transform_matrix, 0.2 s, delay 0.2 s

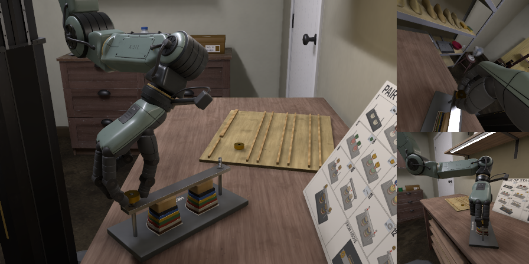R 443 -369 108, 1 -1 -100, -73 -68 0, 21, tips 18 35 149, 31 74 149, 8 75 149, -13 52 68. Base. Camera 737 -925 452, -27 90 -35, 96 28 -2
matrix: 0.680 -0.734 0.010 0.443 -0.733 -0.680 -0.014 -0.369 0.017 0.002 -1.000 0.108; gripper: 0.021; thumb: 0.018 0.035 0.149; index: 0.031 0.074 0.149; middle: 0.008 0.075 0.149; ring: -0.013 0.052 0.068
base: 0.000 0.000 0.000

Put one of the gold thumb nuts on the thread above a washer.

matrix: 0.196 -0.981 0.003 0.441 -0.981 -0.196 -0.001 -0.370 0.001 -0.002 -1.000 0.108; gripper: 0.006; thumb: 0.021 0.045 0.147; index: 0.029 0.071 0.148; middle: 0.008 0.073 0.148; ring: -0.013 0.052 0.067
